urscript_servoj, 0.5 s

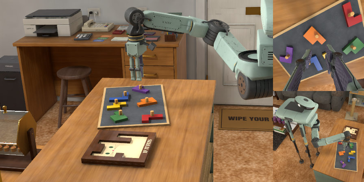R joints 68 106 -73 94 -72 106 -137, 697 -161 144, -1 0 -100, 23 97 0, 34. Torso joints 618. Base. Camera 290 1565 757, 22 -91 -36, -97 -21 -6
servoj([1.1889, 1.8455, -1.2719, 1.6325, -1.2561, 1.8490, -2.3834])
rq_move(182)
set_torso([0.618])
set_base([0.000, 0.000, 0.0000])

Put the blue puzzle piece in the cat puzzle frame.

servoj([1.0792, 1.7720, -1.4074, 1.3601, -1.4037, 1.7731, -2.5021])
set_base([0.000, 0.000, -0.0001])
